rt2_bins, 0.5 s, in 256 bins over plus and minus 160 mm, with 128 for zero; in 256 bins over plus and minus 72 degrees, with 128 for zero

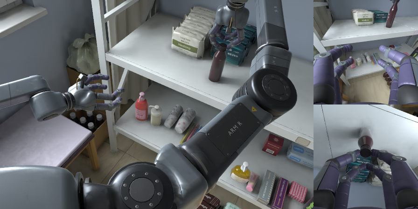R 697 -705 725, 24 -13 -96, 49 87 0, 22, tips 22 -20 175, 22 21 175, -22 7 175, -22 -6 175. L 652 -247 591, 48 -82 -31, -86 -50 -2, 71, tips 22 45 176, 22 -45 176, -22 -46 176, -22 45 176. Camera -98 -192 1299, 65 -21 -73, -25 -97 5

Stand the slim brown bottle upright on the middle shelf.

0 128 128 128 128 128 128 189 128 111 132 129 150 133 128 152 135 128 104 135 128 128 128 128 128 128 134 128 128 128 128 128 128 128 128 128 128 128 128
